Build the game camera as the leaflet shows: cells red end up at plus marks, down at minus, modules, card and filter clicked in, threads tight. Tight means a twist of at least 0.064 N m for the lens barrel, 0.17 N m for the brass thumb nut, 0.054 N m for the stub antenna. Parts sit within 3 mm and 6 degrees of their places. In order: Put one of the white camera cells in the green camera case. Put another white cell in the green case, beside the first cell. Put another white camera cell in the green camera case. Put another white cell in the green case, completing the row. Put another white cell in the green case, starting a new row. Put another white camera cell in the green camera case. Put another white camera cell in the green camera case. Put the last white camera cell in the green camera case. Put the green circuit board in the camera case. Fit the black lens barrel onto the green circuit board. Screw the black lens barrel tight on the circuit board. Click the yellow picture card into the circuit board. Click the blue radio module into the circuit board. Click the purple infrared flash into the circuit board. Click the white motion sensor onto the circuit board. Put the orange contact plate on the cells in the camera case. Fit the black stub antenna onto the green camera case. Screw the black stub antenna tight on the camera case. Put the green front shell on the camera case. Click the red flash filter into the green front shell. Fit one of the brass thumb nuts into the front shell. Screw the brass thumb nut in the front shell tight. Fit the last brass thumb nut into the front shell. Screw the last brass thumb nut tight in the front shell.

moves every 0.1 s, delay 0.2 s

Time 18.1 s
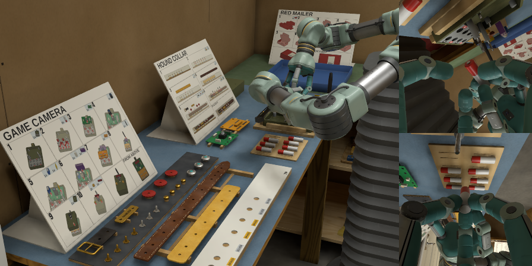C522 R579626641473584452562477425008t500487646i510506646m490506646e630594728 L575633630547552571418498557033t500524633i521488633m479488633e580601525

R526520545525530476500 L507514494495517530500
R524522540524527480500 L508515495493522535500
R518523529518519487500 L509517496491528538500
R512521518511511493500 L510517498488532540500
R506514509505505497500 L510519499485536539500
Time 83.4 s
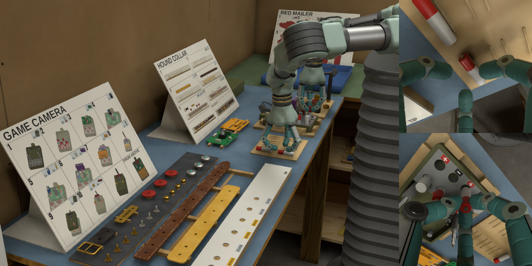C522 R595640651500600500486500401008t500487646i512507646m491505646e620587717 L565656597508600497542500591034t500525633i522488633m479488633e564559539

R500500500502500497500 L502506500500498500500
R500500500502500497500 L502506500
R500500500501500497500 L502505500
R500500501501500498500 L502504500500499500500
hold
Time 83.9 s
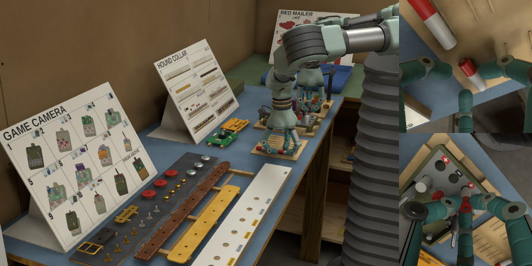C522 R595641651504600503486503401008t500487646i512507646m491505646e618586715 L565659596508600497540500592034t500525633i522488633m479488633e564561539

R501500501 L501500501
R502502500
R502504500
R502505500
R501505500t501513493i486488490m514491491
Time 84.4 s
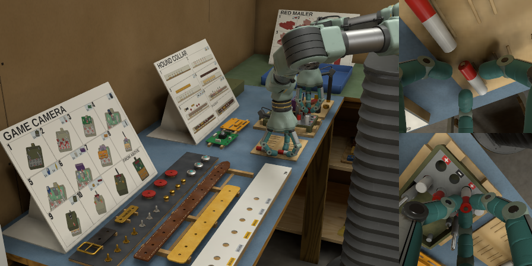C522 R595641651506600504486504401008t500487646i512507646m491505646e618586714 L565660596508600497539500592034t500525633i522488633m479488633e564562540

R501505501
R501505501
R501505501
R502505500
R502504500
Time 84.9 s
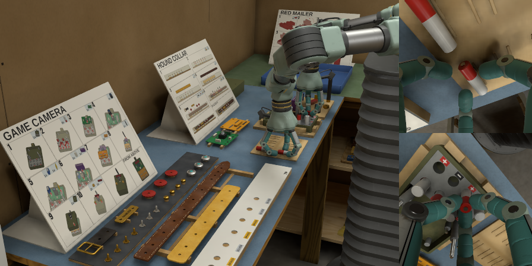C522 R595644651506600504486504401008t500487646i512507646m491505646e618588714 L565660596508600497540500592034t500525633i522488633m479488633e564562540

R502503500
hold
hold
hold
hold
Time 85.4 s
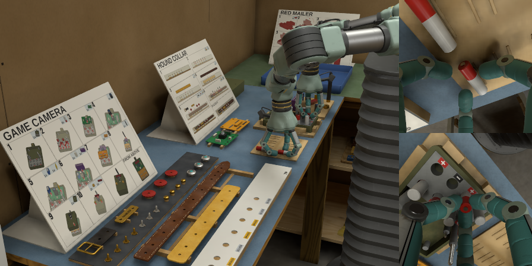C522 R595646651506600504486504401008t500487646i512506646m491505646e619590714 L565660596508600497540500592034t500525633i522488633m479488633e564562540

Rt501510495i490491493m510494494 L501500500
Rt500503499i497497499m503498499 Lt500495500i496502500m504502500
Rt500499500i501500500m499500500 L502501500t500494500
Rt500498500i502501500m498501500 Li496503500m505502500
Rt500497499i503502499m497502499 Lt500496500i496503500m505503500
Lt500502500i496503500m504503500
Li496502500m504503500
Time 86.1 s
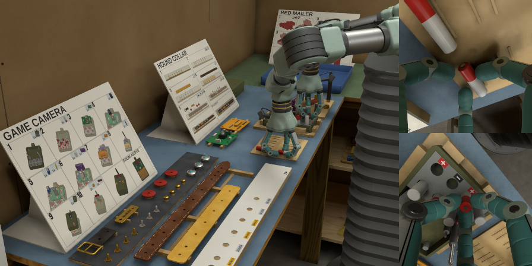C522 R595646651506600504486504401012t500485647i514507647m490505647e619590714 L565660596508600497540500592026t500520633i518489633m482490633e564563540

Ri499500500m497501501 L501499500i495502500m505503500
Rm496501501 Li495502500m505502500
Li496502500m505502500
Rm496502501 Li496503500m505503500
Rm496502502 Li500501500m505503500
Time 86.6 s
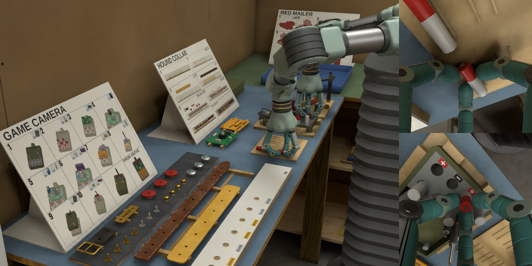C522 R595646651506600504486504401015t500483646i515509646m489506645e619589714 L565660596508600497540500592017t500522632i512493633m488493633e564563540

Lt500498500i499501499m501501499
Rm496501502 Lt500495498i495504496m503502496
Rm496501502 Lt500491496i491506493m506504493
Lt500491495i489508491m509506492
Li492507493m507507494
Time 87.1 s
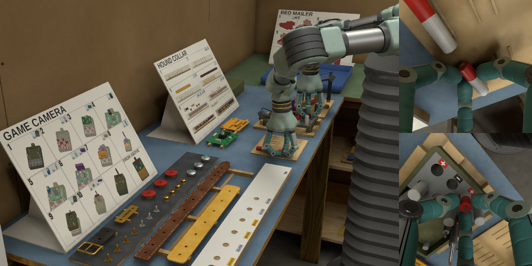C522 R595646651506600504487504401015t500483646i514508646m488507646e619589714 L565660596508600497539500592013t500522633i510493633m493495633e564563540

Lt500491496m508508494
Rm496501501 Li492506493
Lm508507493
hold
R501498500m495501501 L501497500
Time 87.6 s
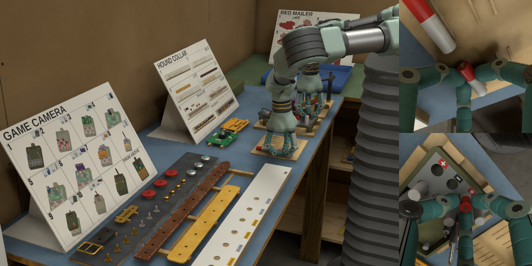C522 R595646651506600503487504401016t500483646i514508646m488507646e619589714 L565660596508600497540500592008t500519632i507495631m495495631e564563540

R500489500499499500500 L501488501500499500500
R499479500497496502500t500496500i503502500m490504501 L502479503502496499500
R495471497492488506500i504502501m493504501 L504472512506488496500
R491469494486480511500m498502500 L508472521511478492500
R487469491481471518500 L511474529515468486500
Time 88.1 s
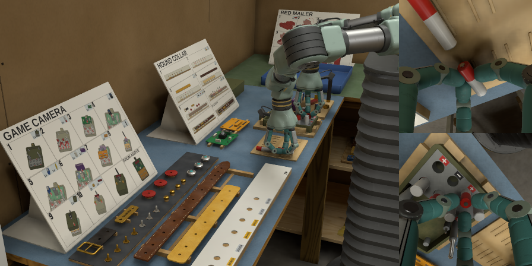C522 R594643651505600502488503401019t500483646i514508646m483508647e618588714 L565658597509600497538499592008t500519632i507495631m495494631e564561539

R483471490479466523500m502500499 L512477533517462480500
R481472488479463528500t500500501 L511479534518459475500
R479472487480464531500 L510482533517458471500
R480474487484470528500 L510483533515460468500
R482477489489478523500 L511484534513462464500e506526494
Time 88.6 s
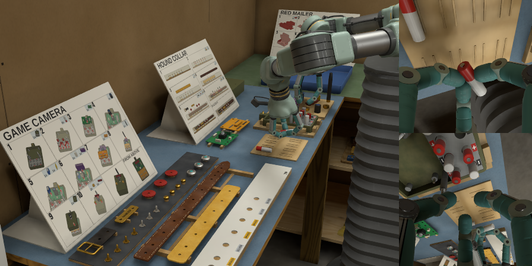C522 R587630646483595474532480407026t500479646i518510647m481510647e625588724 L569647609525593526490476597008t500519632i507495631m495494631e568565530

R489485493494487514500 L512483536511466462500
L512483537510469461500
R500497500499499502500 L511483535508476466500
L510486530505483474500
L508490519503491485500
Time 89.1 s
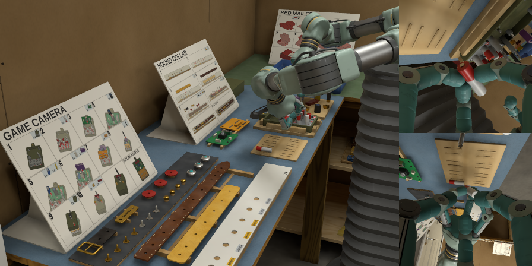C522 R580622641468582452565482426026t500479647i518510647m482510646e631593729 L574639626544565561429484568007t500519632i507495631m495494631e571576527

hold
R502499500 L503497503501499498500
hold
hold
R500505496499500501500
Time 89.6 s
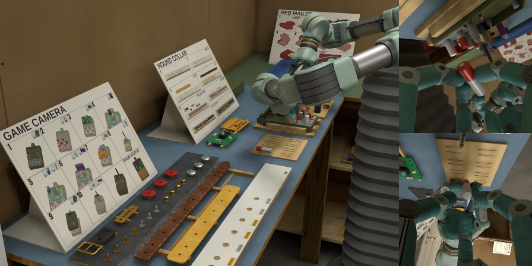C522 R579622642467581452565483426026t500479647i518510647m482510646e631593729 L577635634548551571417500556008t500519632i507495631m495494631e571582529

R498512493498500502500
R496517491497500503500
R496516491497501504500
R498511494
Rt500505500i496498500m503498500
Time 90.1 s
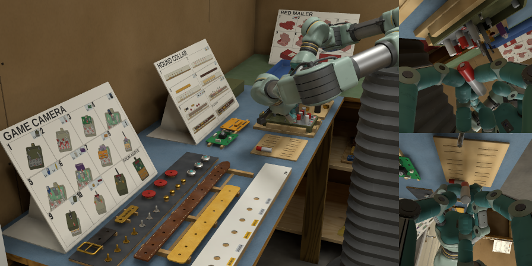C522 R578625639466580450566482427026t500479647i518510647m482510646e632596727 L577635634548551572417500556008t500519632i507495631m495494631e571582529

Rt500506500m504498500
Rt500506500i495497500
Rt500506500i495497500m504498500
Rt500506500i495497500m504498500
Rt500501499i495497499m504498500
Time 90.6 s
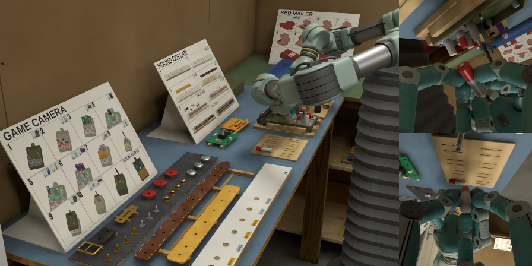C522 R577628638464578449566483426017t500485647i514508647m485509646e633600726 L577635634548551572417500556008t500519632i507495631m495494631e571582529

Rt500500499i499499499m504498500
Rt500505498i496497498m502499499
Rt500511496i490494495m508495496
Rt500515493i485491491m513492491
Rt500512494i487492492m511493493
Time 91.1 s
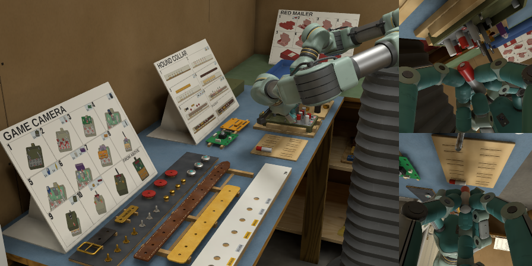C522 R578628638464578449565483426012t500486647i512507647m488507647e633600726 L577635634548551572417500556008t500519632i507495631m495494631e571582529

Rt500511495i488492493
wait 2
Lt500494497i493505495m506506495
Lt500498499i498502498m502502498
Lt500501500i501500500m499500500
Lt500502500i502499500m498499500
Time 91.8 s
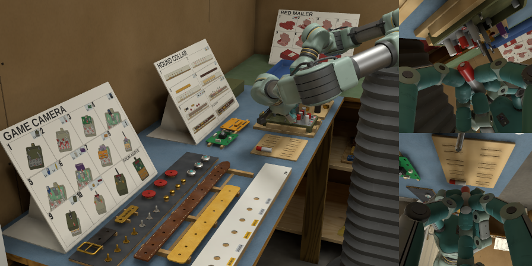C522 R577628638464578449565483426009t500488647i511506647m489507646e633600726 L577635634548551572417500556008t500519632i507495631m495494631e571582529

Lt500503500i503499500m497498500
Lt500504500i504498500m496498500
Lt500508500i512494500m486494501
Lt500504500i513494500m487495501
Lt500499500i509496500m490497501
